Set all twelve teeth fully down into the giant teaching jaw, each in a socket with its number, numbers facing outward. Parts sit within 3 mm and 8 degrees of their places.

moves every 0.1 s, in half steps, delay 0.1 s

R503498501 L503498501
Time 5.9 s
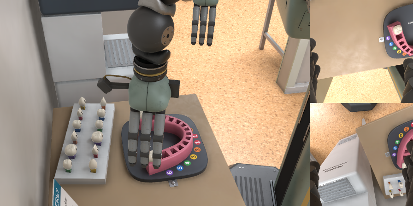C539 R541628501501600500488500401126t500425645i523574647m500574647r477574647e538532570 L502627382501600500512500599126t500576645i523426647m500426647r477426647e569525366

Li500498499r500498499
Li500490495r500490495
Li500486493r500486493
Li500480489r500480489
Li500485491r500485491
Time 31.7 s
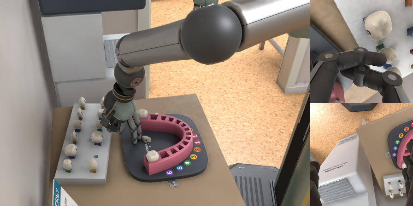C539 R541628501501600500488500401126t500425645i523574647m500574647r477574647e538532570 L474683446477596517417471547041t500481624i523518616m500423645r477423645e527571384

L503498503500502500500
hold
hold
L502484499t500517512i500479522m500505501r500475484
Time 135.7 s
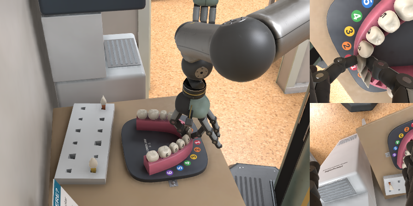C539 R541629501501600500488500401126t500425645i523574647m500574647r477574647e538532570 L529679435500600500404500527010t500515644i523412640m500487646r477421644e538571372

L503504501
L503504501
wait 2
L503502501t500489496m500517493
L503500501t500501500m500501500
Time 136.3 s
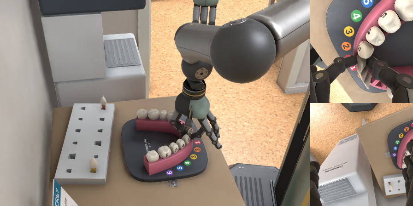C539 R541628501501600500488500401126t500425645i523574647m500574647r477574647e538532570 L529679435500600500404500527010t500515644i523412640m500487646r477421644e538571371

L503500501m500499500
L503498501
Lt500501500
L503496501m500499500
L503484501t500505500m500495500r500498499
L500470500t500509500i500494495m500491500r500488494
L490456496498498501500t500508500i500491493r500486492
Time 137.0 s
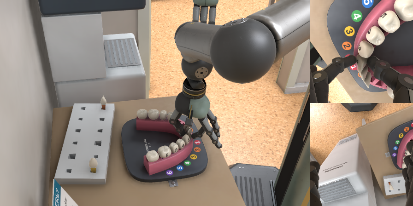C539 R541628501501600500488500401126t500425645i523574647m500574647r477574647e538532570 L529677435500600500404500527016t500518644i523412640m500484646r477421644e538571371

L475448491498496501500t500505500i500493495r500486492
L448460483500494500500i500493495r500487491
L421482472499492498500i500490492r500490492
L400494461500488500500t500500501i500493494m500500501e496490506
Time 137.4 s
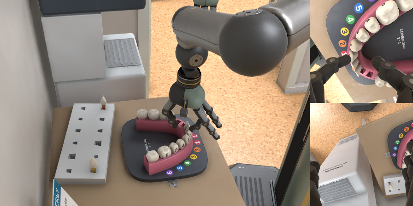C539 R541628501501600500488500401126t500425645i523574647m500574647r477574647e538532570 L523668433500600500403500524031t500525644i523406636m500476646r477404635e541566369

L389498457500486500500r500497497
L385498456500486500500i500497497r500496496
L385500456498488501500r500496496
L387502455499488503500
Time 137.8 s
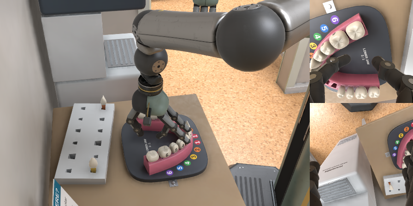C539 R541628501501600500488500401126t500425645i523574647m500574647r477574647e538532570 L498668423501600500401501514032t500525645i523399630m500476647r477401633e539565371

L387506455499486503500
L397514460499488503500e458506550
L414518468499490503500
L436514476499492503500
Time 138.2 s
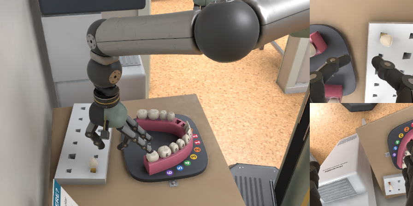C539 R541628501501600500488500401126t500425645i523574647m500574647r477574647e538532570 L474670413501600500400501505031t500525645i523397629m500476647r477401633e531566379

L464508487
L486504493498498501500
Lr500496496
hold
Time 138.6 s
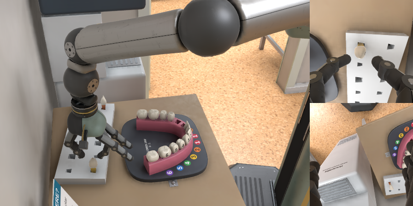C539 R541628501501600500488500401126t500425645i523574647m500574647r477574647e538532570 L464673409500600500400500501031t500525645i523397629m500476647r477401633e526568385

hold
L504506505
L504518505500502500500r500496496
L504526505500504500500
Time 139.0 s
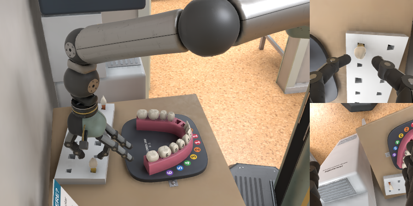C539 R541628501501600500488500401126t500425645i523574647m500574647r477574647e538532570 L464673410500600500400500501031t500525645i523397629m500476647r477402633e526568385

L506528504
L505522502
L503516501r500496496
L503508501
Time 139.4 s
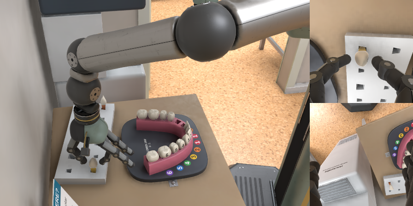C539 R541628501501600500488500401126t500425645i523574647m500574647r477574647e538532570 L464679410500600500400500503031t500525645i523397629m500476647r477402633e526571386

Lr500494494
L503498501
hold
Lr500496496
hold
Lt500497500m500503500
Lt500494500m500506500
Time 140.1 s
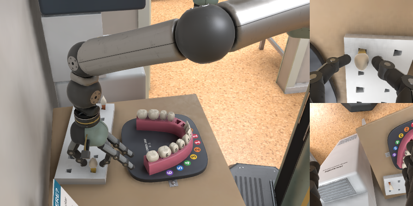C539 R541628501501600500488500401126t500425645i523574647m500574647r477574647e538532570 L464681410500600500400500503031t500525645i523397629m500476647r477401633e525572387

hold
Lt500494500m500506500r500496496
Lt500494500m500506500
Lt500499499m500502499
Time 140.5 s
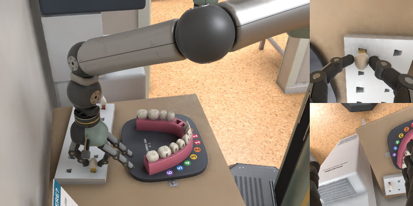C539 R541628501501600500488500401126t500425645i523574647m500574647r477574647e538532570 L464681410500600500400500503020t500520645i523397629m500482647r477402633e525572387

Lt500491496i500503502m500515494r500497497
Lt500483492i500506505m500528486r500500499
Lt500476488i500506505m500535480r500503502
Lt500477489i500506505r500504503
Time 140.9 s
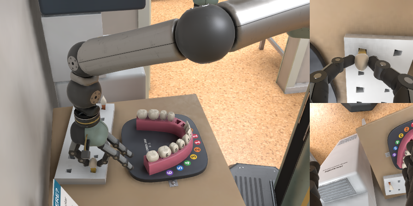C539 R541628501501600500488500401126t500425645i523574647m500574647r477574647e538532570 L464681410500600500400500503016t500518644i523401632m500484646r477404635e525572387

Lt500477489i500506505r500504503
Li500507505m500534481
Li500507504r500501500
Li500507504
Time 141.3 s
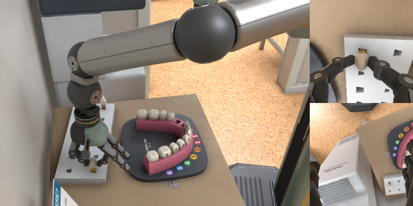C539 R541628501501600500488500401126t500425645i523574647m500574647r477574647e538532570 L464681410500600500400500503015t500517644i523409638m500484646r477411640e525572387

Li500507504
Li500507504r500498498
Li500507504
Li500507503
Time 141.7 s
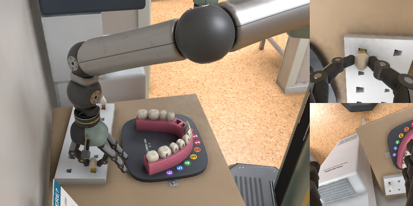C539 R541628501501600500488500401126t500425645i523574647m500574647r477574647e538532570 L464681410500600500400500503015t500517644i523417643m500484646r477416643e525572387

hold
L503496503
L503494503
L501490502
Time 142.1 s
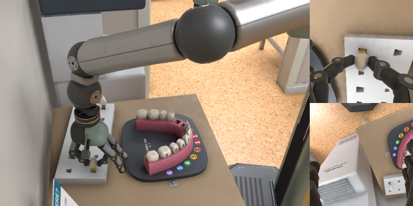C539 R541628501501600500488500401126t500425645i523574647m500574647r477574647e538532570 L465681410500600500400500503015t500517644i523423645m500484646r477416643e525572387

L501488502
hold
hold
hold
L503484501
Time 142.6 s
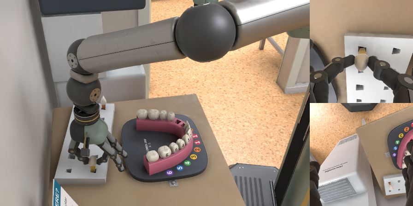C539 R541628501501600500488500401126t500425645i523574647m500574647r477574647e538532570 L464679410500600500400500503015t500517644i523423645m500484646r477416643e526571387

L503464501
L504438500
L508422503500504500500
L518426512500516500500
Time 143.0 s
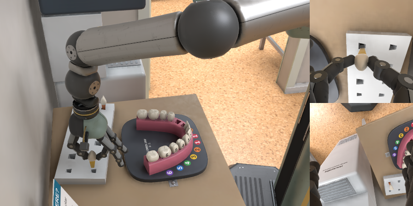C539 R541628501501600500488500401126t500425645i523574647m500574647r477574647e538532570 L464672410500600500400500503015t500517644i523423645m500484646r477416643e527568385

L531444524500530500500e513464488
L550466538498550501500e513470488
L567486548498568501500e513480488
L579496556497580499500
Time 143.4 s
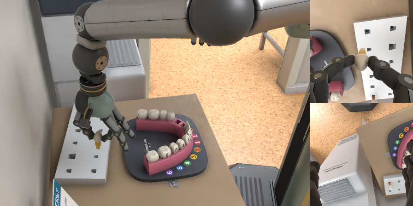C539 R541628501501600500488500401126t500425645i523574647m500574647r477574647e538532570 L471660415499600500403499526015t500517644i523423645m500484646r477416643e531560381

L584498563497586499500
L587498564500588500500
L586498562500588500500
L586500562497588499500e491488515
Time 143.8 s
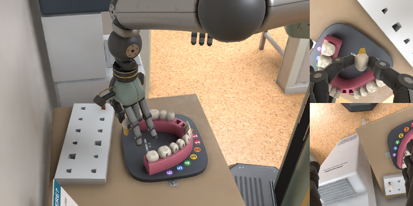C539 R541628501501600500488500401126t500425645i523574647m500574647r477574647e538532570 L488660428499600499438500579015t500517644i523423645m500484646r477416643e533557378

L587500564497588499500e486482523
L587498564497588499500
L585500560497586499500
L577504557499580498500
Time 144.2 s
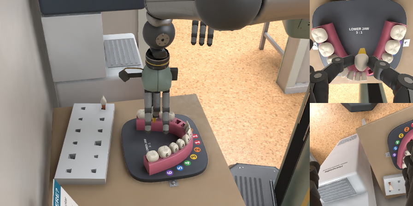C539 R541629501501600500488500401126t500425645i523574647m500574647r477574647e538532570 L507660441498600498502502600015t500517644i523423645m500484646r477416643e531554382

L567508548499568498500
L549506534500546500500
L529502523500528500500
L513500512
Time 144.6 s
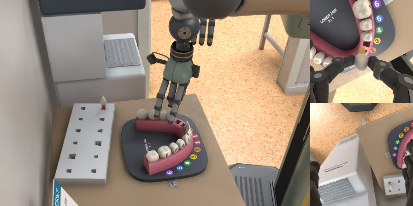C539 R541628501501600500488500401126t500425645i523574647m500574647r477574647e538532570 L521661451498600498551503586015t500517644i523423645m500484646r477416643e526553389

L505500502500502500500
hold
hold
L500508500e497500503
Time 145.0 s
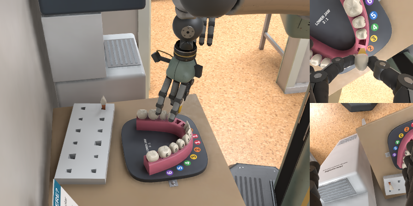C539 R541628501501600500488500401126t500425645i523574647m500574647r477574647e538532570 L522662453498600498555503583015t500517644i523423645m500484646r477416643e525554390

L498518501499498498500
L498530501
L501538502
L503540501
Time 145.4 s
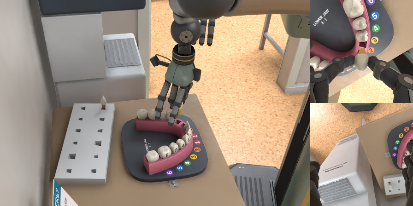C539 R541628501501600500488500401126t500425645i523574647m500574647r477574647e538532570 L522666452499600498555502584015t500517644i523423645m500484646r477416643e524555392

L503536501
L503532501
L503526501
L500522500
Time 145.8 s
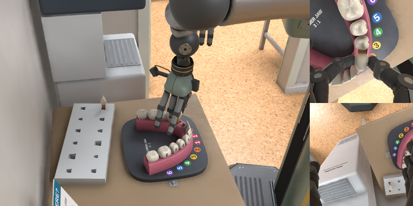C539 R541628501501600500488500401126t500425645i523574647m500574647r477574647e538532570 L522674453499600498555502584015t500517644i523423645m500484646r477416643e522561393

L502520499e497522503
L503514501e499526498
L500510500e501524493
Le501516497
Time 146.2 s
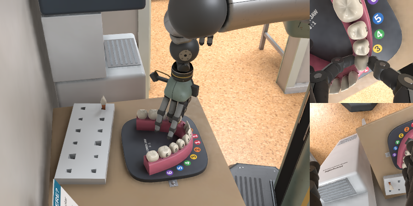C539 R541628501501600500488500401126t500425645i523574647m500574647r477574647e538532570 L522678453499600498555502584015t500517644i523423645m500484646r477416643e522565393

hold
L502502499
hold
Lt500483493m500527487r500496497
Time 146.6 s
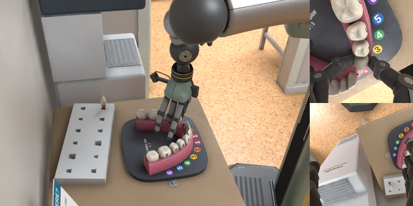C539 R541628501501600500488500401126t500425645i523574647m500574647r477574647e538532570 L522679453499600498555502584015t500517644i523423645m500484646r477416643e522567393

Lt500494498m500510497r500499499
L502500499t500501500m500500501r500499500
L502498499498500501500m500499500
L502498499
Lt500500499m500499499
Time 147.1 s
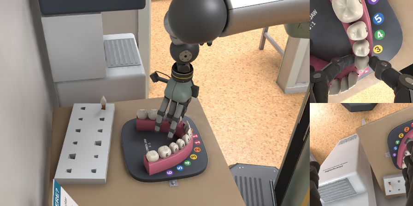C539 R541628501501600500488500401126t500425645i523574647m500574647r477574647e538532570 L522679453499600497555503583019t500520644i523423645m500482647r477417644e522567393

L502494499t500503500i500495498m500497500r500496498
L502484499t500504500m500495500
L500470500500498500500t500504500m500496500
L493454505500490500500t500502500i500493496r500495497
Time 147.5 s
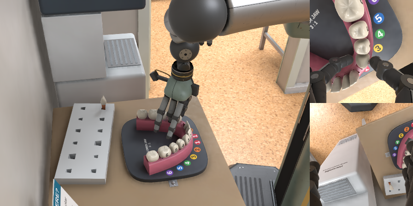C539 R541628501501600500488500401126t500425645i523574647m500574647r477574647e538532570 L522677452499600497555503584026t500522644i523419644m500479646r477414642e522566393

L481448512501478502500i500487492r500494496
L462462518503456501500i500487492r500489492
L441482526502436499500i500489492r500493495
L427494532502418499500i500491494r500494496
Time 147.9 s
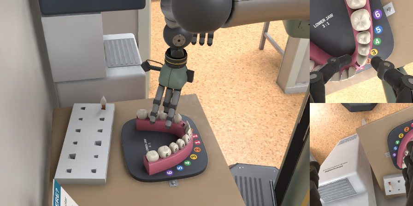C539 R541628501501600500488500401126t500425645i523574647m500574647r477574647e538532570 L515668455499600498532502595028t500524644i523407636m500478646r477406637e523561392

L419498535503408501500i500493495r500495496e480508541
L416498537503406501500i500495496r500496496
L416498537503406501500
L416498537503406501500r500496496
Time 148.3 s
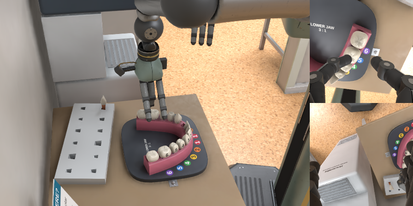C539 R541628501501600500488500401126t500425645i523574647m500574647r477574647e538532570 L497668462500600499464501593028t500524644i523399630m500478646r477402633e519563400

L416498537501404502500i500498498r500495495
L416504537501404502500i500497497
L419510535503408501500e484524567
L427516532503416501500e486512571
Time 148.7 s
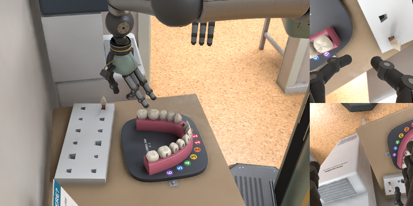C539 R541628501501600500488500401126t500425645i523574647m500574647r477574647e538532570 L478669470500600499411500546028t500524644i523399631m500478646r477403634e514568412

L437518526500426500500e486516573
L456514518500448500500
L474512511501470502500
L491504504501486502500
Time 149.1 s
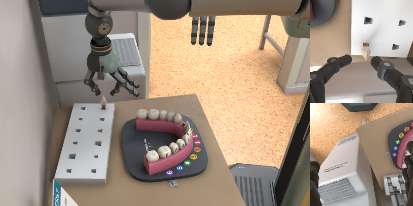C539 R541628501501600500488500401126t500425645i523574647m500574647r477574647e538532570 L465673476501600500400501499028t500524644i523400631m500478646r477402634e512572426

hold
hold
L502498499
hold
L501508502500506500500
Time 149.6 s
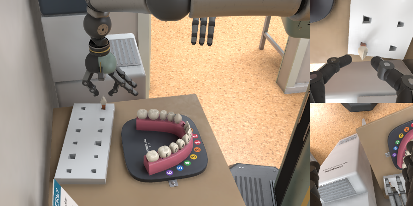C539 R541628501501600500488500401126t500425645i523574647m500574647r477574647e538532570 L464673476500600500400500495028t500524644i523400631m500478646r477402634e512573427

L501518502500512500500
L500524500500512500500
L500526500501508502500
L501522502501504502500
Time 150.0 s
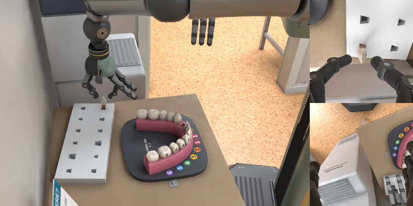C539 R541628501501600500488500401126t500425645i523574647m500574647r477574647e538532570 L464677476501600500400501502028t500524644i523400631m500478646r477402634e512575428

L503516501
L504508500
L504502498
L502500499
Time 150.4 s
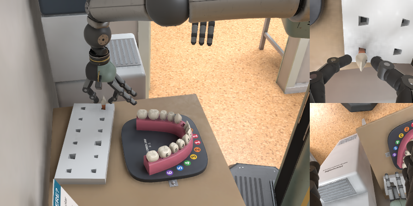C539 R541628501501600500488500401126t500425645i523574647m500574647r477574647e538532570 L463681476500600500400500503028t500524644i523400631m500478646r477402634e512577429

hold
L503498501
hold
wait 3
L504496498
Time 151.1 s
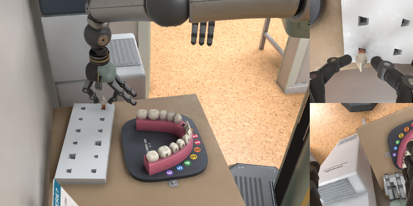C539 R541628501501600500488500401126t500425645i523574647m500574647r477574647e538532570 L463681476500600500400500503028t500524644i523400631m500478646r477402634e512577429

hold
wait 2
Lt500498500i500498498m500503500
L502500499t500496500m500504500
Lm500504500
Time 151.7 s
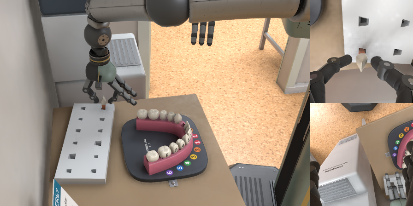C539 R541628501501600500488500401126t500425645i523574647m500574647r477574647e538532570 L463681476500600500400500503027t500523644i523400631m500479646r477402634e512577429

Lt500496500m500504500
Lt500496500m500504500
Lm500504500
Lt500496500m500504500
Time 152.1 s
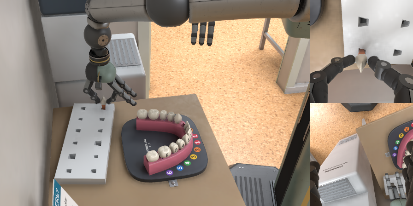C539 R541628501501600500488500401126t500425645i523574647m500574647r477574647e538532570 L463681476500600500400500503017t500519644i523400632m500484646r477402634e512577429

Lm500499500
L503498501t500497499m500507498
Lt500489495i500501500m500521491r500498498
Lt500481491i500503503m500532483r500501501
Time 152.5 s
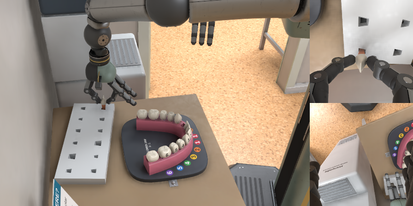C539 R541628501501600500488500401126t500425645i523574647m500574647r477574647e538532570 L463681476500600500400500503014t500517644i523400632m500485646r477402634e512577429

Lt500479489i500505504m500533480r500504503
Lt500478489i500505504m500533481r500505503
Li500505504r500505504
Li500505503r500507504
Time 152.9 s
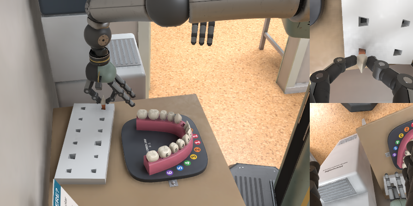C539 R541628501501600500488500401126t500425645i523574647m500574647r477574647e538532570 L463681476500600500400500503011t500516644i523406637m500487646r477408638e512577429

Lr500507504
Li500503502
Li500506503r500506503
Lr500506503
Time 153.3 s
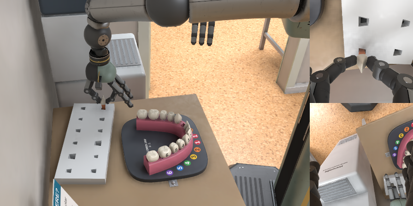C539 R541628501501600500488500401126t500425645i523574647m500574647r477574647e538532570 L463681476500600500400500503011t500516644i523411640m500487646r477415642e512577429

hold
Li500505502r500505502
hold
Li500505502r500502501
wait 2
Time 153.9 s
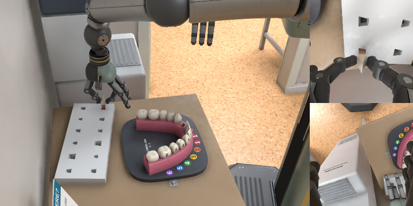C539 R541628501501600500488500401126t500425645i523574647m500574647r477574647e538532570 L463681476500600500400500503011t500516644i523421644m500487646r477422645e512577429

L503496501
L503492501
L502488499
L504490498
hold
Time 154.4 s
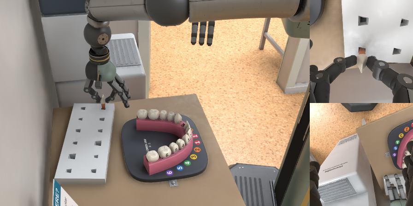C539 R541628501501600500488500401126t500425645i523574647m500574647r477574647e538532570 L463680476500600500400500503011t500516644i523422645m500487646r477422645e512577429

hold
hold
L502484499
L503466501
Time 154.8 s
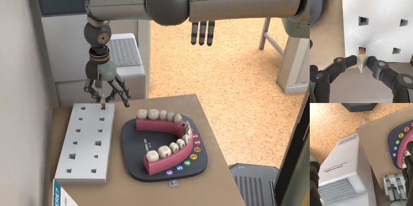C539 R541628501501600500488500401126t500425645i523574647m500574647r477574647e538532570 L464679476500600500400500503011t500516644i523422645m500487646r477422645e512576428

L503440501
L506422500500504500500
L517426493498516501500
L530444488498530501500e505448481
